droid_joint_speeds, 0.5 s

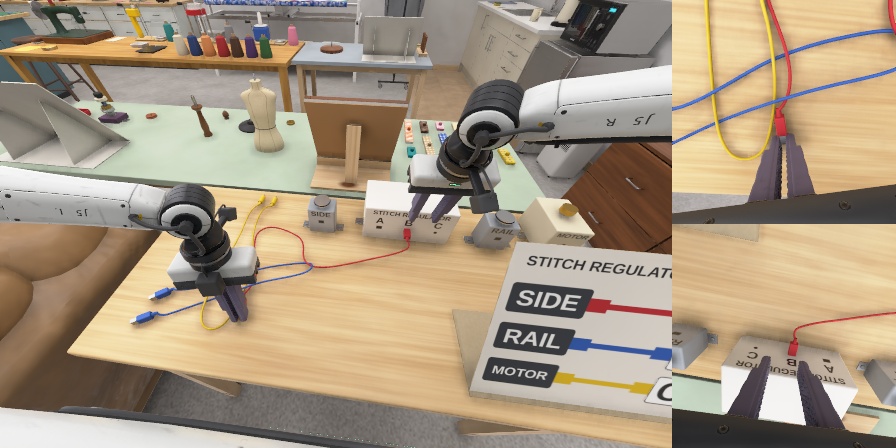R joints 116 31 -121 102 -87 63 -113, 529 -144 972, 29 0 -96, -2 100 0, 38. L joints 101 55 -123 123 -87 69 76, 318 227 857, -17 -3 -99, 20 -98 0, 7. Torso joints 380. Base. Head 6 48. Camera 148 8 1348, 66 7 -74, 11 -99 0

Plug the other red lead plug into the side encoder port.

[0.12, 0.01, 0.08, 0.12, 0.06, 0.09, 0.12, 0.70, 0.13, -0.10, 0.12, -0.15, 0.29, 0.24, 0.17, 1.00, 0.000, 0.000, 0.000, 0.000, 0.00, 0.00]
